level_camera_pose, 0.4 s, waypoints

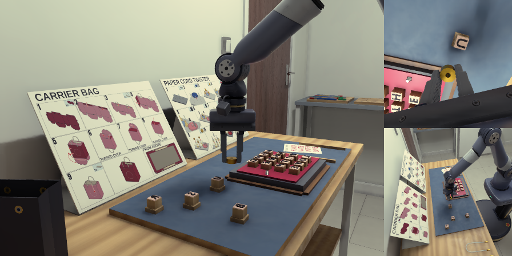R 97 248 819, 0 100 -1, -100 0 6, 26. Base. Camera 337, 0 20 98, 100 1 0
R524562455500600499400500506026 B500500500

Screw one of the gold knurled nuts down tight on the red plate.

R545564456500600499418500443000
